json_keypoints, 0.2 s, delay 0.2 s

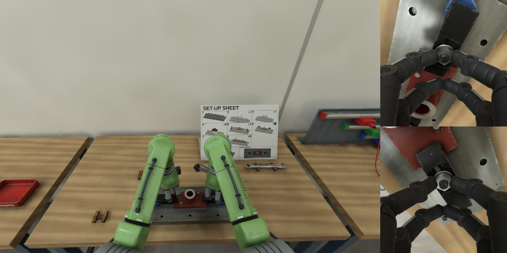R 509 -113 87, -3 -6 -100, 88 -47 0, 12, tips 19 -13 147, 18 14 146, -18 5 144, -18 -7 144. L 523 62 86, 2 -7 -100, 93 37 0, 11, tips 19 14 146, 18 -13 146, -18 -6 144, -18 6 144. Base. Camera 120 -2 701, 81 -2 -58, -2 -100 0
{"right": {"points": [512.1, -106.0, 206.3, 494.5, -105.5, 86.5, 522.6, -120.6, 86.6], "thumb": [18.5, -13.5, 146.9], "index": [18.4, 14.4, 146.4], "middle": [-18.4, 5.5, 144.1], "ring": [-18.4, -6.8, 144.0]}, "left": {"points": [520.1, 69.9, 205.8, 537.4, 67.8, 86.0, 508.4, 56.2, 86.1], "thumb": [18.7, 14.2, 146.5], "index": [18.4, -13.0, 145.9], "middle": [-18.4, -5.8, 143.6], "ring": [-18.4, 6.1, 143.6]}, "base": [0.0, 0.0, 0.000]}

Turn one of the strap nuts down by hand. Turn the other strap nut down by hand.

{"right": {"points": [508.2, -98.8, 204.4, 498.5, -90.2, 84.7, 501.9, -109.9, 84.7], "thumb": [18.5, -4.5, 142.9], "index": [18.4, 3.3, 142.4], "middle": [-18.4, 2.5, 143.1], "ring": [-18.4, -3.8, 143.0]}, "left": {"points": [511.3, 70.0, 204.0, 515.3, 58.2, 84.3, 498.0, 68.2, 84.4], "thumb": [18.7, -2.8, 139.5], "index": [18.4, 9.1, 136.0], "middle": [-18.4, 8.2, 136.6], "ring": [-18.4, -7.9, 136.6]}, "base": [-0.1, 0.0, 0.000]}
